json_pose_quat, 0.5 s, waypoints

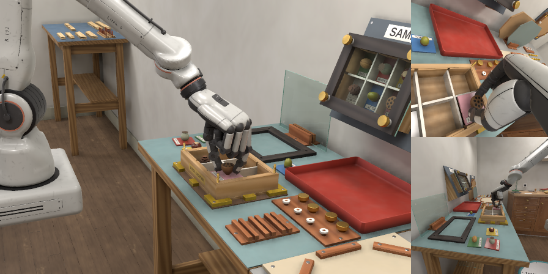R 521 -225 76, -1 -4 -100, 71 -70 2, 12, tips 22 43 176, 22 89 178, 9 64 89, -15 61 80, -31 59 73. Base. Camera 19 -1267 555, 37 87 -33, 92 -39 1
{"arm": {"position": [0.521, -0.225, 0.076], "rotation": [0.016, 0.922, 0.386, -0.010], "gripper": 0.012, "thumb": [0.022, 0.043, 0.176], "index": [0.022, 0.089, 0.178], "middle": [0.009, 0.064, 0.089], "ring": [-0.015, 0.061, 0.080], "little": [-0.031, 0.059, 0.073]}, "base": [0.000, 0.000, 0.000]}

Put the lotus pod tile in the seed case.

{"arm": {"position": [0.520, -0.225, 0.050], "rotation": [0.021, 0.922, 0.386, 0.005], "gripper": 0.000, "thumb": [0.022, 0.052, 0.174], "index": [0.023, 0.080, 0.176], "little": [-0.030, 0.059, 0.073]}}
